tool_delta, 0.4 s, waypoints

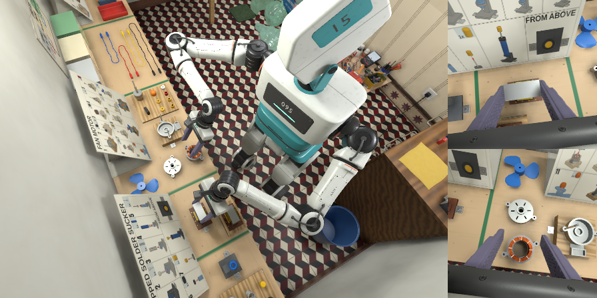R -100 957 443, -39 90 -20, -46 0 89, 76. L -41 967 168, -37 91 -19, -46 0 89, 68. Camera 1887, 5 91 41, 100 -6 0

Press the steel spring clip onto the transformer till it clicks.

R500500500 L490500523499501501490
